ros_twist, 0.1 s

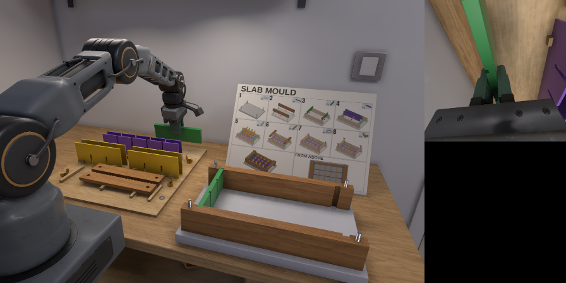R 716 15 83, 18 0 -98, -98 -1 -18, 12. Base. Camera -201 -400 463, 88 27 -39, 30 -96 1

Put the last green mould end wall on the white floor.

twist: {linear: {x: -0.131, y: -0.112, z: 0.147}, angular: {x: 0.03, y: 0.07, z: 0.42}}
gripper: {position: 0.000}
cmd_vel: {linear: {x: 0.000, y: 0.000}, angular: {z: 0.00}}
